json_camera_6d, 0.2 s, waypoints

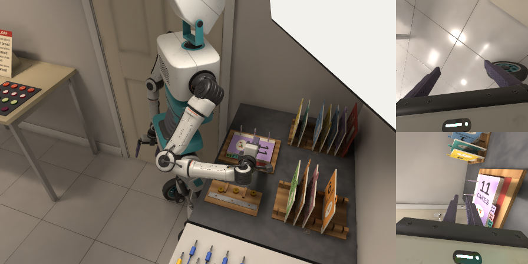R 253 45 1291, 34 -43 84, -7 88 48, 22. L -353 158 2034, -31 78 55, 88 2 47, 128. Base. Camera 1860, -2 -75 -67
{"right": {"position": [0.253, 0.045, 1.291], "rotation": [0.936, 0.223, -0.272, -0.071, 0.877, 0.475], "gripper": 0.022}, "left": {"position": [-0.353, 0.158, 2.034], "rotation": [-0.357, -0.627, 0.692, 0.882, 0.017, 0.471], "gripper": 0.128}, "base": [0.000, 0.000, 0.000]}

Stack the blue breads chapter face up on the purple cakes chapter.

{"right": {"position": [0.254, 0.044, 1.289], "rotation": [0.937, 0.221, -0.270, -0.067, 0.874, 0.481], "gripper": 0.022}, "left": {"position": [-0.353, 0.158, 2.034], "rotation": [-0.367, -0.625, 0.689, 0.877, 0.015, 0.480], "gripper": 0.128}, "base": [0.000, 0.000, 0.000]}
